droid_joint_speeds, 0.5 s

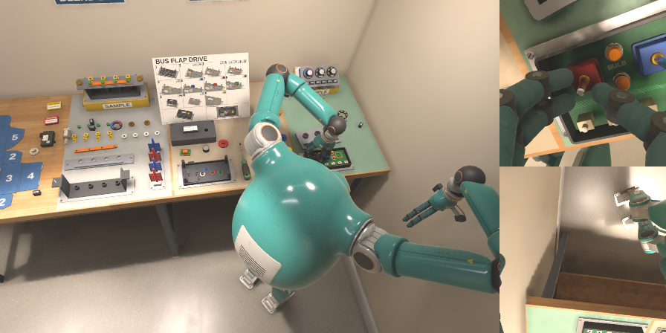R joints 3 132 20 126 -49 75 62, 290 -301 245, 0 0 -100, -93 36 0, 126, tips 0 -75 146, 12 74 147, -12 74 147. L joints 86 58 -82 128 -96 87 32, 330 167 49, -1 14 -99, 57 -82 -12, 14, tips 0 16 145, 12 -16 147, -12 -14 146. Torso joints 485. Base. Camera -530 -185 1217, 43 35 -83, 72 -68 8

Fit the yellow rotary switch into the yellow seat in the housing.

[0.01, 0.00, 0.00, 0.00, 0.00, 0.00, 0.00, 0.00, 0.000, 0.000, 0.000, 0.000, 0.000, 0.000, 0.000, 0.000, 0.000, 0.13, 0.07, 0.05, 0.02, 0.17, 0.04, 0.05, 0.88, 0.000, 0.000, 0.000, 0.000, 0.000, 0.000, 0.000, 0.000, 0.000, -0.001, 0.000, 0.000, 0.000]
